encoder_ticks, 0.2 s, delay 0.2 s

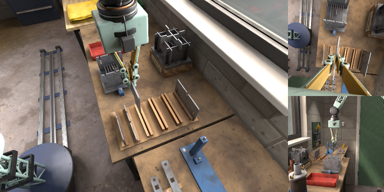R joints 6 39 110 -1 30 -95, 756 -80 1026, 1 -1 -100, 100 -1 1, 4. Torso joints 244. Camera 679 -438 1429, 19 55 -81, 93 -37 -3
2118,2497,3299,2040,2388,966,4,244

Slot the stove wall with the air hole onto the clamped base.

2031,2472,3345,2045,2372,1048,0,244
